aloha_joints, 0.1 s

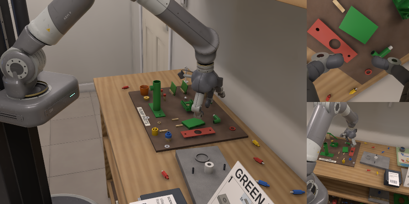R joints -21 39 5 90 -12 55 -73, 619 278 87, 3 10 -99, 15 98 10, 48, tips 0 -37 158, 30 122 159, 0 34 160, -30 122 159. Torso joints 740. Camera 818 -793 675, -31 83 -46, 94 35 0
[-0.363, 0.689, 0.087, 1.568, -0.218, 0.958, -1.266, 0.31, 0.000, -0.037, 0.158, 0.030, 0.122, 0.159, 0.000, 0.034, 0.160, -0.030, 0.122, 0.159, 0.740]

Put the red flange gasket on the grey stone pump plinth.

[-0.334, 0.764, 0.125, 1.483, -0.340, 1.044, -1.522, 0.32, 0.000, -0.036, 0.158, 0.030, 0.125, 0.156, 0.000, 0.035, 0.161, -0.030, 0.125, 0.156, 0.740]
